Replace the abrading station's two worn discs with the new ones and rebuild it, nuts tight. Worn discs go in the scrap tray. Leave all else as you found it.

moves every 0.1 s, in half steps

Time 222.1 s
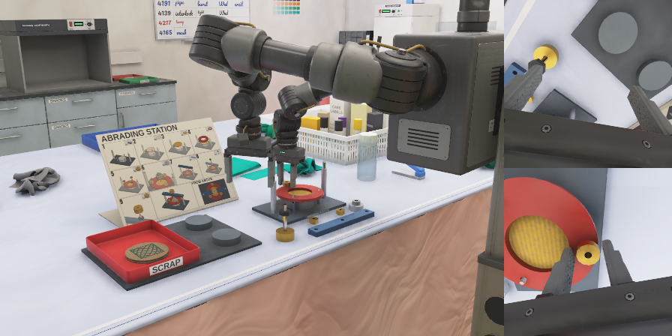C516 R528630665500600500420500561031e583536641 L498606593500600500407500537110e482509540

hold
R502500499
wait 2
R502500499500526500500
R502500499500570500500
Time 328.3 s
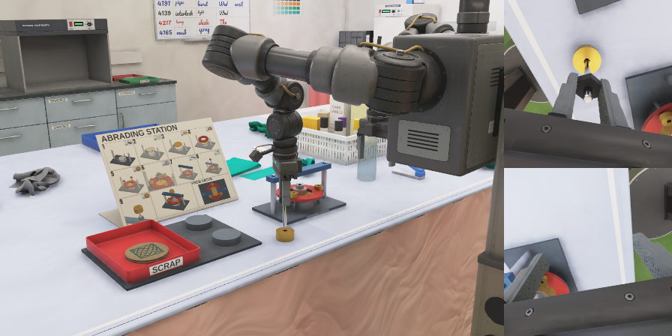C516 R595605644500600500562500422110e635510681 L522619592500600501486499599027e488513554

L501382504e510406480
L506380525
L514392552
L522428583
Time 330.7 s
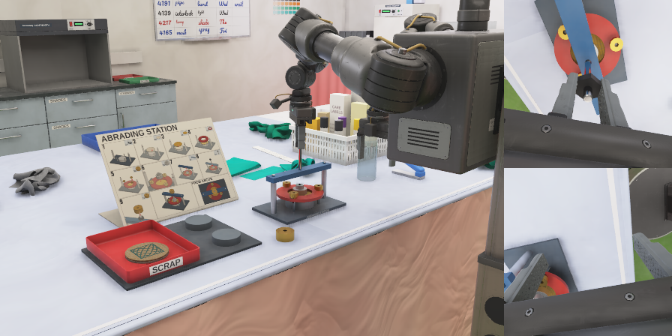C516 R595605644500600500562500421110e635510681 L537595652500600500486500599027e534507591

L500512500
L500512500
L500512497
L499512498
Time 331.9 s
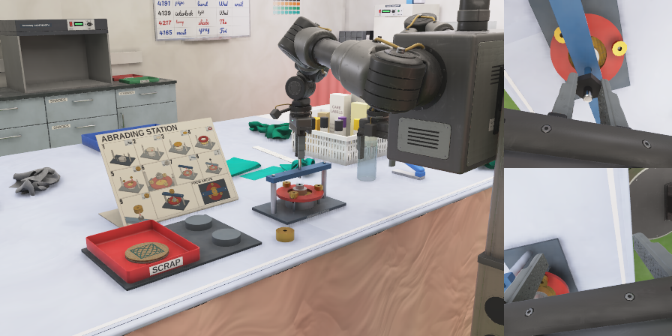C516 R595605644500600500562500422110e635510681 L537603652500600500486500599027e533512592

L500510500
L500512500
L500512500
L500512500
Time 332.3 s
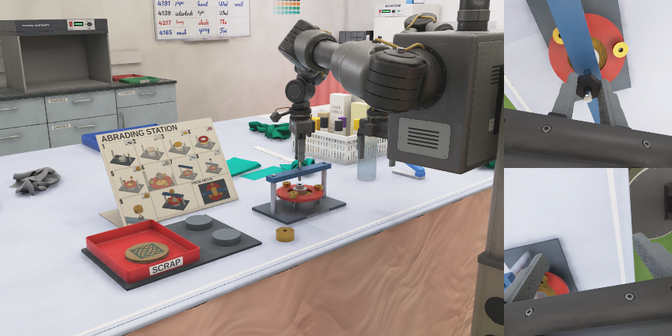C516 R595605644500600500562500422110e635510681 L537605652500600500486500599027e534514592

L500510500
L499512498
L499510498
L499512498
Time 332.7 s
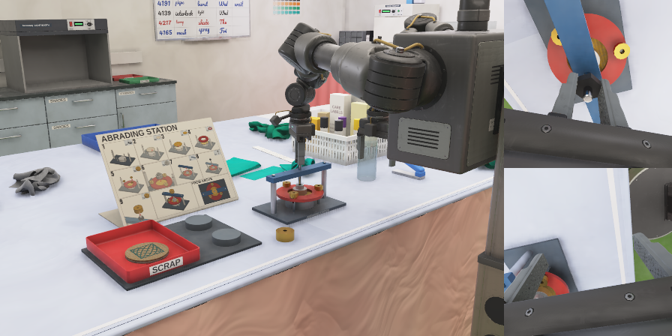C516 R595605644500600500562500422110e635510681 L537608652500600500486500599027e534516593

L500512500
L502512499
L502512499
L500512500
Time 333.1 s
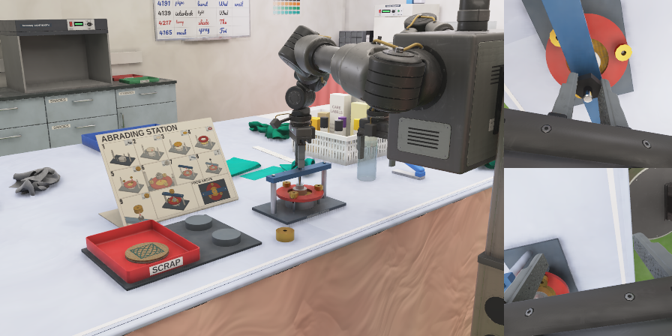C516 R595605644500600500562500422110e635510681 L537610652500600500486500599027e534518593

L500508500e498516501
L500502500
hold
hold
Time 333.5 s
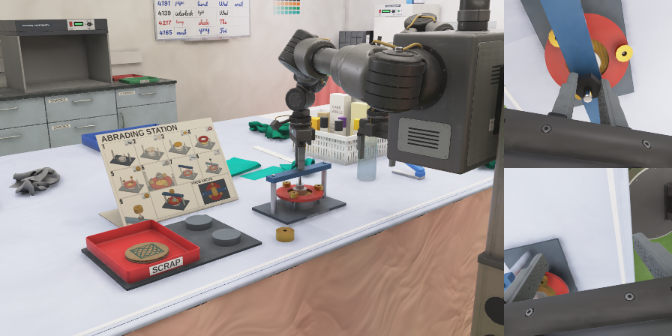C516 R595605644500600500562500422110e635510681 L537611652500600500486500599027e534520593

L500502500500500500525
hold
hold
hold
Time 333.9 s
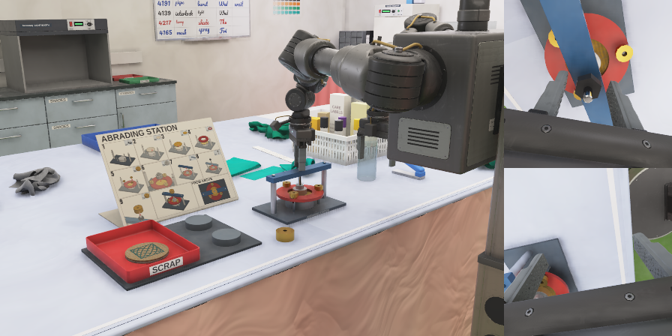C516 R595605644500600500562500421110e635510681 L537611652500600500486500599052e534520593

hold
hold
hold
hold
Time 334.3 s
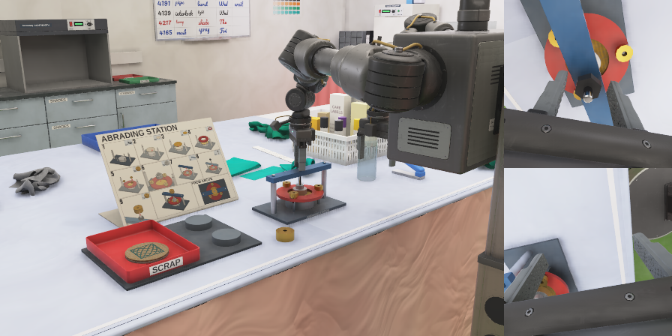C516 R595605644500600500562500422110e635510681 L537611652500600500486500599052e534520593

hold
L499460498
L497426492498500501522
L490428460
L483462420
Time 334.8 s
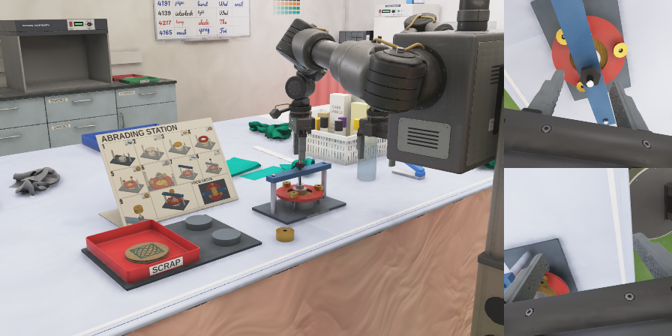C516 R595605644500600500562500422110e635510681 L537601649499600500486500599066e530512591

L471496392e386468428
L466518378e391486425
L467530372e394502419
L471530372499498498500e406504418
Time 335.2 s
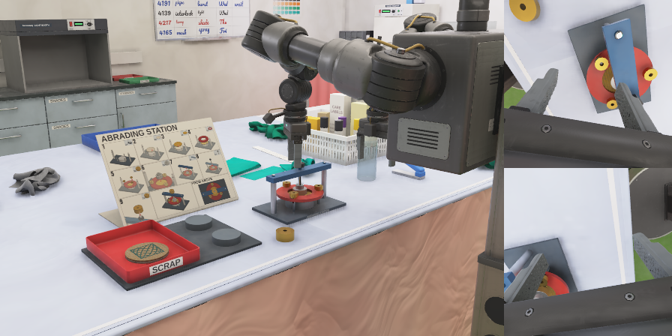C516 R595605644500600500562500422110e635510681 L531602630499600500486500599074e508508576

L472530373
L471530374
L470536377
L474544389
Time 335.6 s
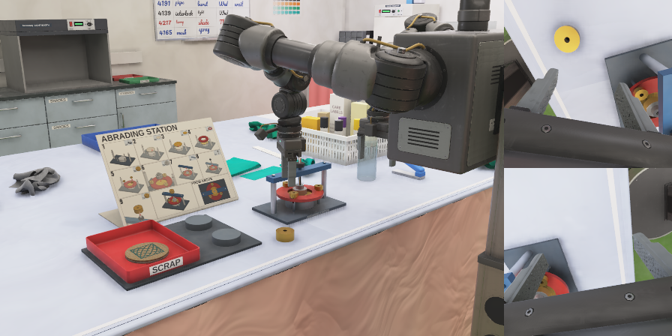C516 R595605644500600500562500421110e635510681 L525608605499600500485500599074e492510559

L483564428
L493582468
L498592494e501568512
L500588500e502560513
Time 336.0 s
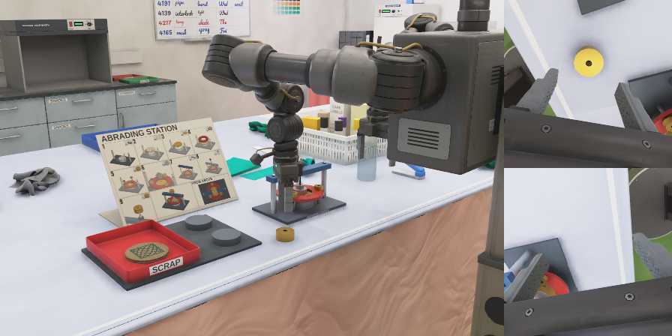C516 R595605643500600500562500422110e635510681 L522624592500600499485500599074e488522555

L501554502
L502520499
hold
hold
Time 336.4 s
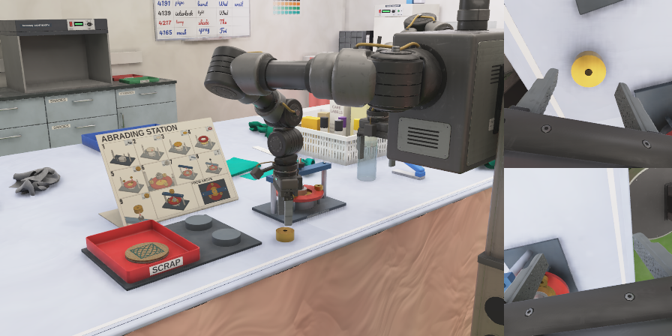C516 R595605644500600500562500421110e635510681 L522631592500600500485500599074e488527556

hold
hold
L498528501
L498554501502500499500
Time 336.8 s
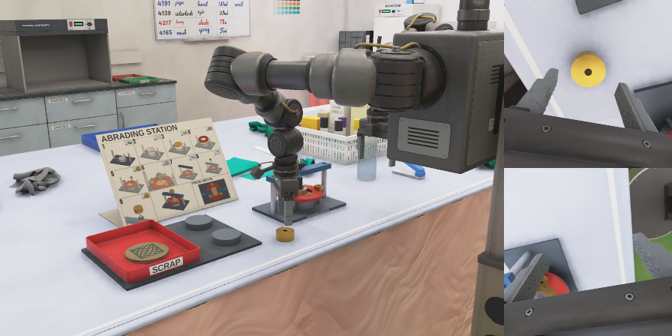C516 R595605644500600500562500422110e635510681 L522632592500600500485500599074e488528556

L500564500
L500550500
L500536500
L500522500
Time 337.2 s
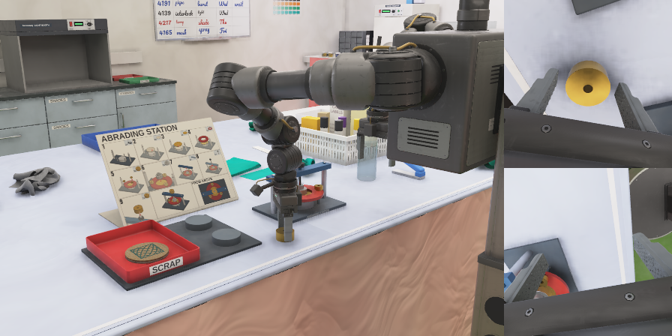C516 R595605644500600500562500422110e635510681 L522643592500600500485500599074e489537556

L500510500
hold
L500500500
L500500500500500500463
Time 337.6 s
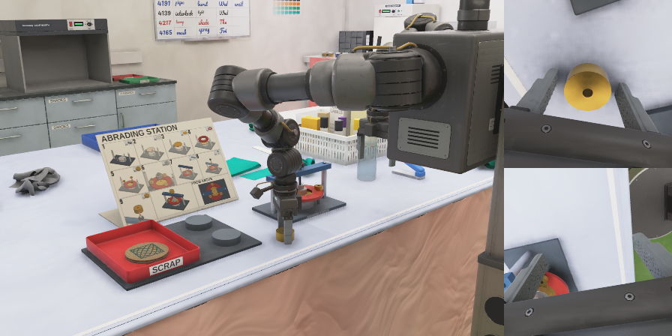C516 R595605644500600500562500421110e635510681 L522645592500600500485500599074e489538556

hold
hold
hold
hold
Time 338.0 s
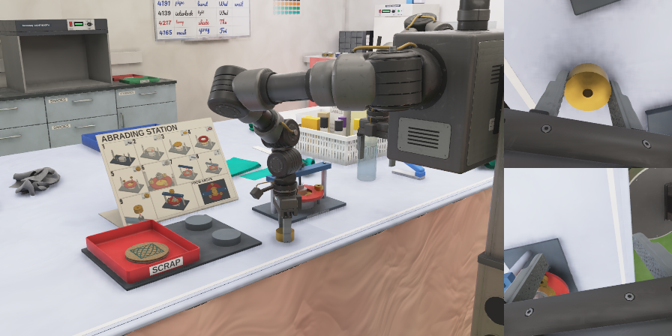C516 R595605644500600500562500422110e635510681 L522645592500600500485500599050e489538556

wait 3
L502468499
L502434499
L500400503e490420493
L501382502e493406490
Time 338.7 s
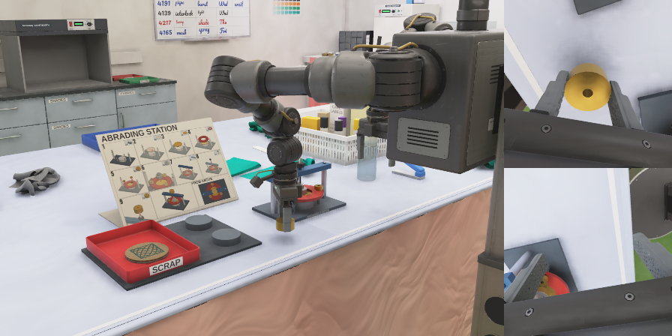C516 R595605644500600500562500422110e635510681 L522634592500600500485500599050e488530555

L504372505e497398490
L505374514e504404492
L509386538e520416510
L516404565e537432532
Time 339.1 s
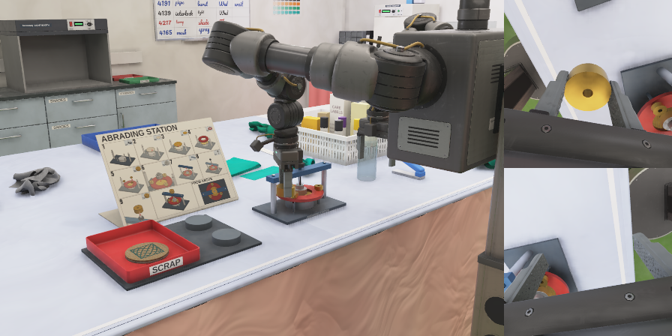C516 R595605643500600500562500421110e635510681 L523610595500600500485500599050e489511554

L524430595e550454557
L529456611e560478573
L531476617e571490582
L533480620
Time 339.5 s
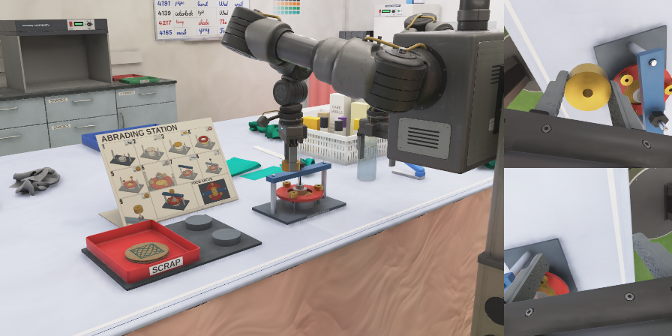C516 R595605644500600500562500421110e635510681 L528600616500600499485501599050e501505568

L532482619
L531482617
L529482618
L528486614
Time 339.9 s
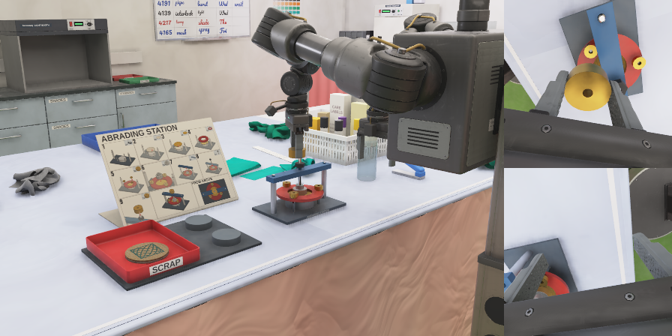C516 R595605644500600500562500422110e635510681 L533597637501600499485501599050e520506584

L522506583
L513526548
L500524517
hold
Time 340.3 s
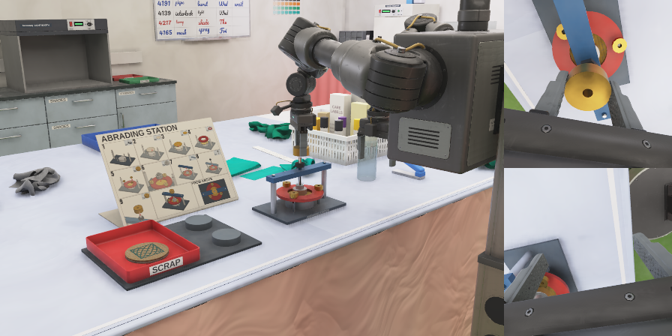C516 R595606644500600500562500421110e635510681 L538600652500600500485500599050e533513592

L496498498
hold
hold
hold
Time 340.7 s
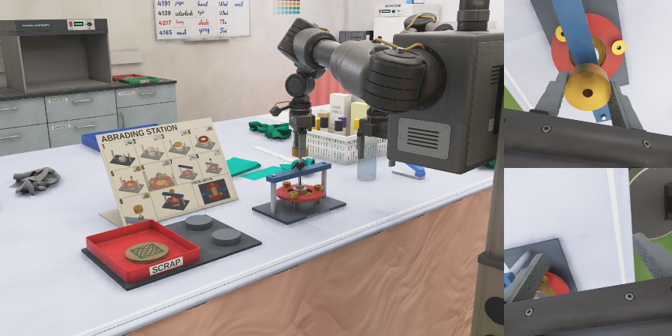C516 R595605644500600500562500422110e635510681 L537600652500600500485500599050e533513592

hold
L499502498
L499506498
L499510498
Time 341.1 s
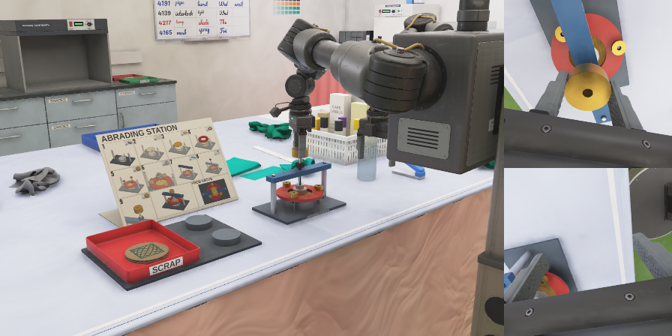C516 R595605644500600500562500421110e635510681 L537601652500600500485500599050e533513592

L500510500
L500510500
L500508500
L499508498
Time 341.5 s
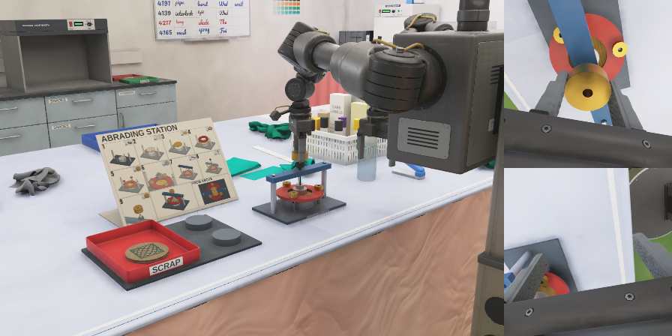C516 R595605644500600500562500421110e635510681 L537604652500600500485500599050e533515592

L499508498
L502510499
L502510499
L502506499
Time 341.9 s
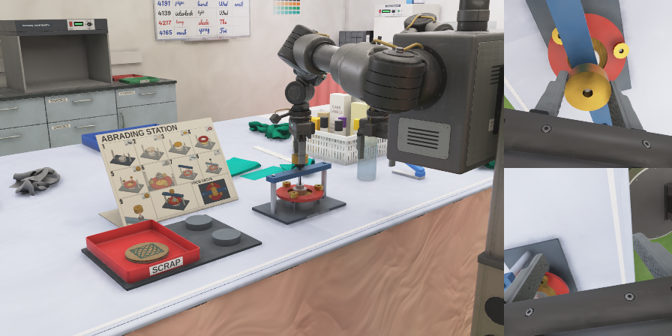C516 R595605644500600500562500422110e635510681 L537606652500600500485500599050e533517593

hold
hold
L499500498498500501524
hold
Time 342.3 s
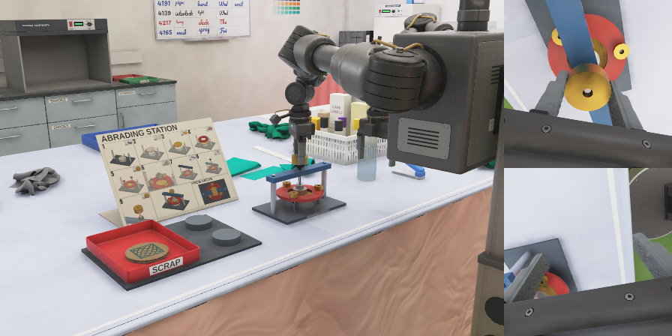C516 R595605644500600500562500421110e635510681 L537607652500600500485500599053e533517593

hold
hold
L500500500
hold
L500486500
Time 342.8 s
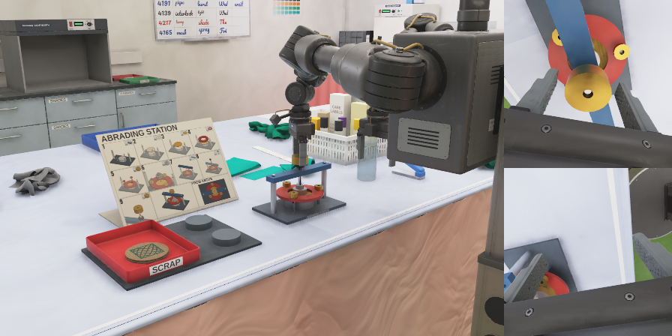C516 R595605644500600500562500422110e635510681 L537607652500600499485501599074e534517593

L500452500
L498420494502500499536
L493406478
L484420455500500500500e450428460
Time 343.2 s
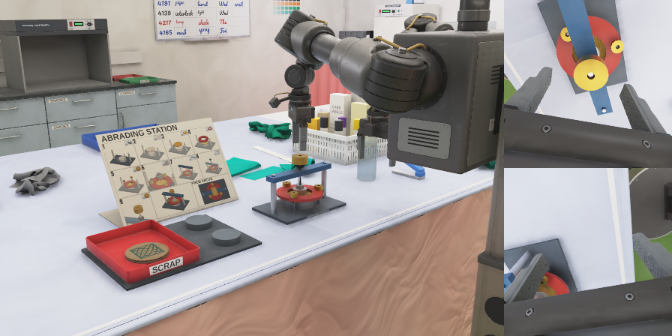C516 R595605644500600500562500422110e635510681 L536591650500600500485500599095e531508590

L472456426e424444445
L464486405
L459500396
L458500394
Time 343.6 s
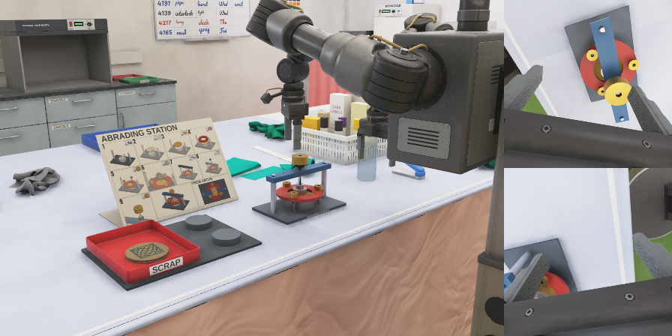C516 R595605644500600500562500422110e635510681 L529588631499600500485499599110e513499577

L461500394
L461500392e425488416
L461502394e434486415
L466502408e448492427
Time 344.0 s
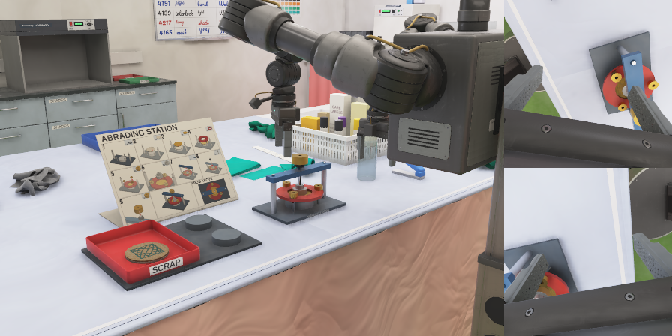C516 R595605644500600500562500422110e635510681 L522588613499600501485499599110e498497561

L481502444
hold
hold
hold
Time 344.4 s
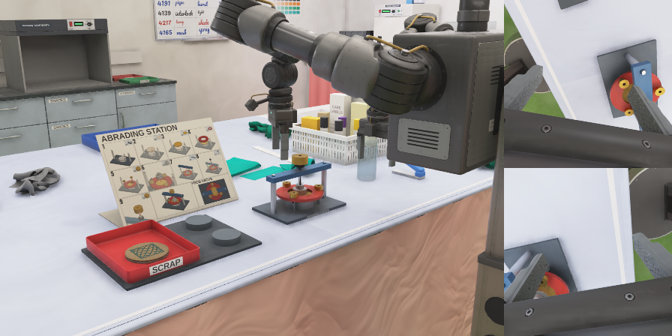C516 R595605644500600500562500422110e635510681 L519588606500600500485500599110e494497555

hold
hold
L498500497
hold
